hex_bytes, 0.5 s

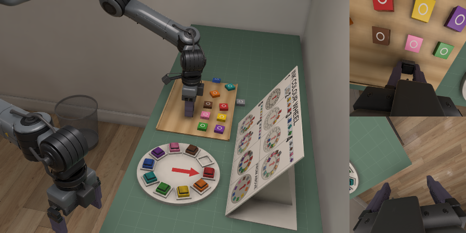R -197 684 515, 0 100 0, -53 0 -85, 94. L 70 815 1098, 0 100 0, -17 0 -99, 31. Base. Camera 1641, 1 61 79, 100 -2 0

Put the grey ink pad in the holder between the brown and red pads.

8008008008008008000008D9A755967F17F0AA6CA0800800800
